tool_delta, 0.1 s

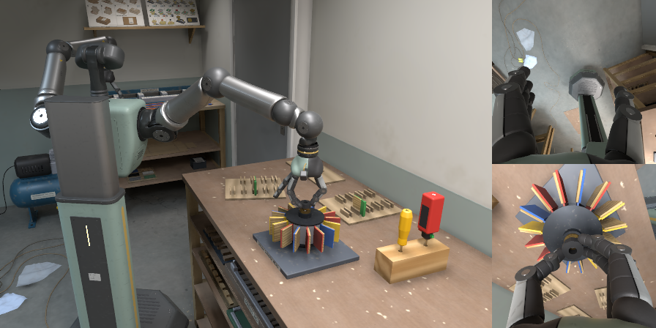R 172 518 1071, 0 100 1, -98 0 18, 23, tips 0 -22 144, 23 15 145, 0 19 146, -23 89 139. L -723 401 2072, 0 100 1, 99 0 -12, 126, tips 0 76 145, 23 -74 147, 0 -74 147, -23 -74 147. Base. Camera 678, 0 35 94, 100 1 0

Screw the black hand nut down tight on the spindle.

R502499500500500554485t500517493i500492497m500487496r500495503 L499500500 B500500500
